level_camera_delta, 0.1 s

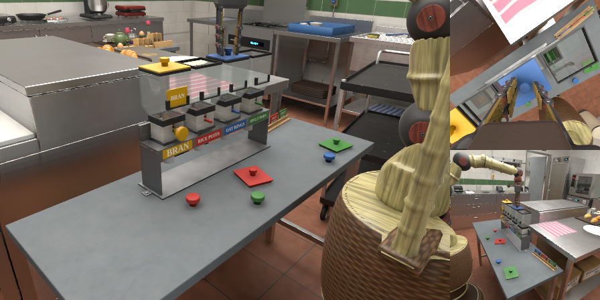R 17 183 1116, -1 100 1, 95 1 30, 38. Base. Camera 566, 1 43 90, 100 -3 0

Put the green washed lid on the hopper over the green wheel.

R500499500500500500499 B500500500
